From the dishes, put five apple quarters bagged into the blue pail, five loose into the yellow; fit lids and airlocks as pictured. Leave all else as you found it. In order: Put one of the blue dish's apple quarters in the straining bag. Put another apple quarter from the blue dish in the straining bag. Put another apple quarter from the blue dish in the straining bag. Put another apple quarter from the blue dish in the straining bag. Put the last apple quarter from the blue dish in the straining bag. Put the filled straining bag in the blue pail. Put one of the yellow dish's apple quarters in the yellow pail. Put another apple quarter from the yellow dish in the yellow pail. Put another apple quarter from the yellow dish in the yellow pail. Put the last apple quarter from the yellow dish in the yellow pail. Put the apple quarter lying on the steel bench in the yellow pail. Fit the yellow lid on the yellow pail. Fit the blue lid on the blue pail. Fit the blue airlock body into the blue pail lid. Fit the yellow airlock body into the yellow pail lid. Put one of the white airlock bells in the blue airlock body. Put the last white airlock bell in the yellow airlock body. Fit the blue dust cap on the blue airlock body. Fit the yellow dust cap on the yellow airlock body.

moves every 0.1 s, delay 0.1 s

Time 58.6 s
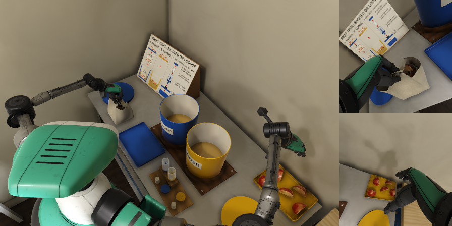C549 R606705378500600500595500531096t515488623i521606624m504606625r487607622l472604602e551667291 L427753490500600500417500444000t515461626i525449626m507448626r490460566l479461559e346694420

Lt502476491i497509496m498510494r500500497
Lt502475490i497511495m499511494l501500497
Lr500500497
Lr500500497l501499497
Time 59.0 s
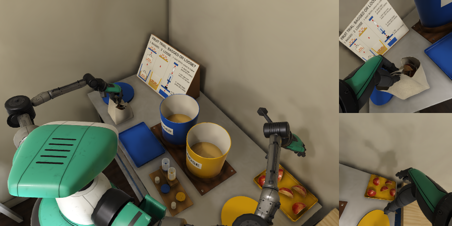C549 R606705378500600500595500531096t515488623i521606624m504606625r487607622l472604602e551667291 L427753490500600499417500444000t515458625i525449625m506449626r490460563l479461557e346694420

hold
Li496510496r500500497l500500498
Ll500500498
Lr499500497l500500498
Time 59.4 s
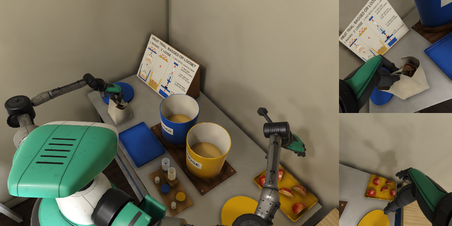C549 R606705378500600500595500531096t515488623i521606624m504606625r487607622l472604602e551667291 L427753490500600500417500444000t515457625i525449625m508449626r491460560l479460554e346694420

Ll500499498
Lr499499498
Ll500499499
Ll500499499
Lr500499499
Lr500498499
